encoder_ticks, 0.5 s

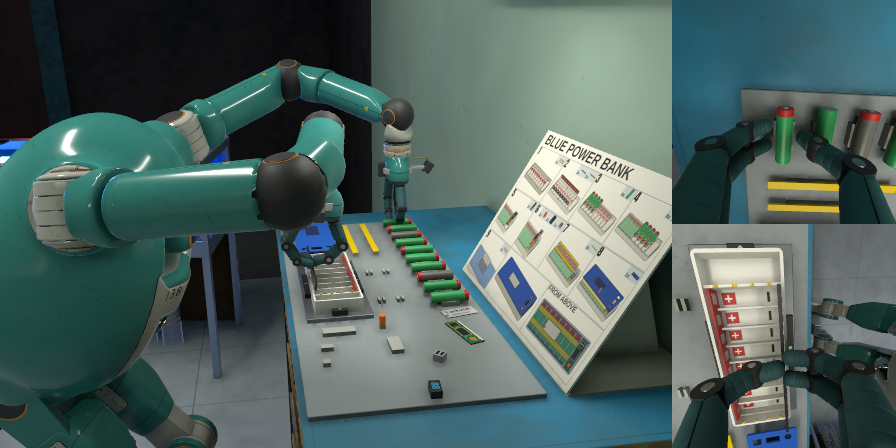R joints 119 47 -71 112 106 -93 -98, 388 -25 57, -11 -3 -99, -97 -20 11, 0, tips 0 -8 129, 12 7 131, -12 7 131. L joints 129 81 -105 95 -72 76 -42, 543 318 29, 0 0 -100, 20 -98 0, 25, tips 0 22 145, 12 -21 146, -12 -21 146. Torso joints 375. Base. Camera 512 -1047 481, -7 94 -32, 100 7 -2
3401,2578,1236,3328,3251,987,929,0,0,-8,129,12,7,131,-12,7,131,3511,2967,855,3128,1224,2917,1565,25,0,22,145,12,-21,146,-12,-21,146,375,0,0,2048

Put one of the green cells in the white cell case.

3383,2576,1228,3333,3239,994,929,0,0,-3,125,12,3,127,-12,2,128,3511,2967,855,3128,1224,2917,1565,26,0,22,145,12,-21,147,-12,-21,147,375,0,0,2048
